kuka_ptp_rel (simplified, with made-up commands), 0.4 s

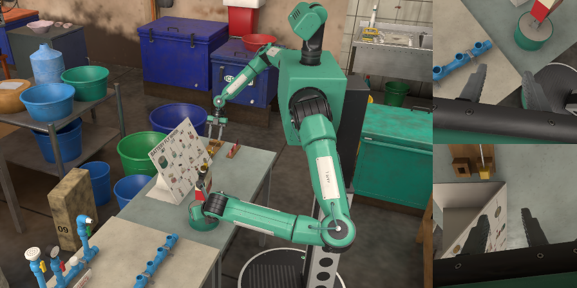R joints 46 77 -90 89 -68 37 93, 438 -502 143, 13 38 -92, -98 21 -5, 46. L joints -17 57 5 117 -90 61 125, 444 343 305, 30 -64 -70, -91 -42 -1, 50. Torso joints 848. Base. Camera 337 1480 1277, 4 -86 -51, -100 -5 0

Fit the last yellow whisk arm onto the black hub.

R: PTP_REL {A1 -2.56, A2 -7.46, A3 0.78, A4 -13.06, A5 5.57, A6 0.98, A7 -0.98}
L: PTP_REL {A1 -0.19, A2 0.01, A3 0.16, A4 0.09, A5 0.03, A6 -0.04, A7 -0.04}
